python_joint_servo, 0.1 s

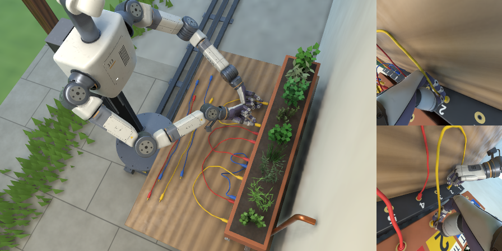R joints 48 7 -67 69 5 -35 -65, 713 69 138, 98 -8 -16, -2 84 -54, 0, tips 15 38 124, 24 50 126, 7 55 126, -10 40 60, -21 39 54. L joints 34 36 -54 70 42 -14 -111, 706 247 36, 98 13 -15, -1 76 65, 0, tips 15 -40 123, 22 -46 123, 7 -57 127, -10 -40 60, -21 -40 55. Torso joints 780. Base. Camera 799 -553 1422, -26 35 -90, 91 40 -10
right.servo_j([0.841, 0.116, -1.163, 1.210, 0.085, -0.609, -1.136])
right.gripper.move(0.000)
right.move_thumb(0.015, 0.038, 0.124)
right.move_index(0.024, 0.050, 0.126)
right.move_middle(0.007, 0.055, 0.126)
right.move_ring(-0.010, 0.040, 0.060)
right.move_little(-0.021, 0.039, 0.054)
left.servo_j([0.594, 0.620, -0.948, 1.220, 0.735, -0.241, -1.942])
left.gripper.move(0.000)
left.move_thumb(0.015, -0.040, 0.123)
left.move_index(0.022, -0.046, 0.123)
left.move_middle(0.007, -0.057, 0.127)
left.move_ring(-0.010, -0.040, 0.060)
left.move_little(-0.021, -0.040, 0.055)
torso.move(0.780)
base.move(0.000, 0.000, 0.000)

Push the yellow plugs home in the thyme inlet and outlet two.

right.servo_j([0.840, 0.117, -1.161, 1.208, 0.083, -0.611, -1.134])
right.move_thumb(0.017, 0.061, 0.114)
right.move_index(0.020, 0.038, 0.121)
right.move_middle(0.006, 0.042, 0.120)
right.move_ring(-0.010, 0.041, 0.058)
right.move_little(-0.021, 0.040, 0.053)
left.servo_j([0.592, 0.617, -0.941, 1.218, 0.727, -0.245, -1.940])
left.move_thumb(0.017, -0.059, 0.115)
left.move_index(0.021, -0.040, 0.121)
left.move_middle(0.005, -0.042, 0.120)
left.move_ring(-0.010, -0.040, 0.058)
left.move_little(-0.021, -0.040, 0.053)
